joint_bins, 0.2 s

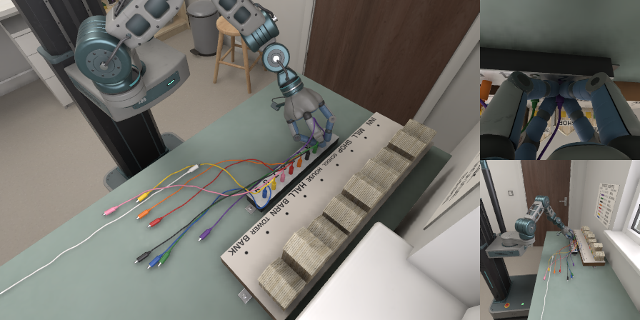R joints 23 -80 50 99 34 4 -1, 633 250 789, 66 1 -75, 50 73 45, 11, tips 0 -13 154, 11 0 153, 0 17 156, -17 0 157. Torso joints 550. Camera 841 -270 1404, -43 41 -80, 74 68 -5

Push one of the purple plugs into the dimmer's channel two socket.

128 128 128 128 128 128 128 46 128 125 129 134 128 131 128 134 130 122 128 130 128
